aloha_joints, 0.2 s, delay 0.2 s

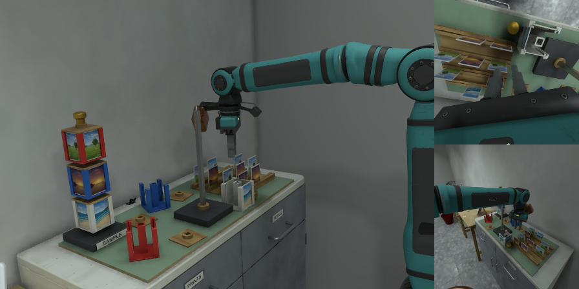R joints 23 -2 100 0 82 -26, 594 -222 155, 0 0 -100, -5 100 0, 20. Camera 311 1012 520, 25 -93 -26, -97 -24 -6
[0.395, -0.033, 1.744, 0.001, 1.427, -0.447, 0.18]

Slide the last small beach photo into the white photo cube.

[0.493, 0.164, 1.570, 0.001, 1.404, -1.361, 0.18]
